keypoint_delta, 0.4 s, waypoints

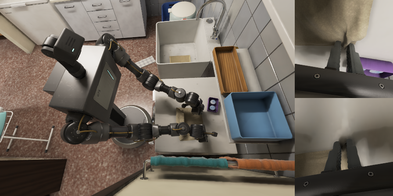R 287 1026 142, 47 88 1, 3 0 -100, 12. L 280 1026 311, 44 88 -15, 33 0 94, 13. Base. Camera 1042, -11 91 40, 99 12 0

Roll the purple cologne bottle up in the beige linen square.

R501501501499500495498501508 L500502500498499492503499505 B500500500
